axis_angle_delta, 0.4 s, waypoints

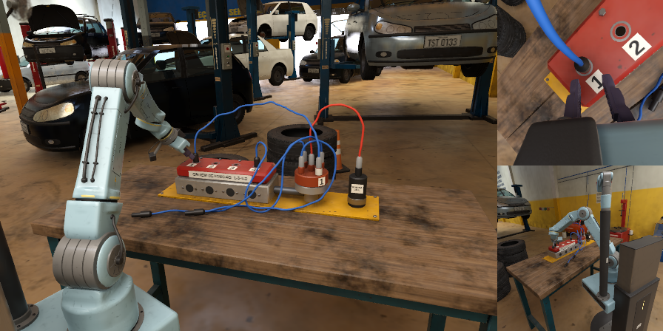R 583 286 157, 61 -12 -79, -23 -97 -4, 30. Base. Camera -201 -666 529, 72 61 -33, 63 -78 -5

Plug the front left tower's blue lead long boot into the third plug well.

position: -2.7 -2.7 0.4; rotation: 0.48 0.81 -0.34 16.9; gripper: 3.4
base: 0.0 0.0 0.0
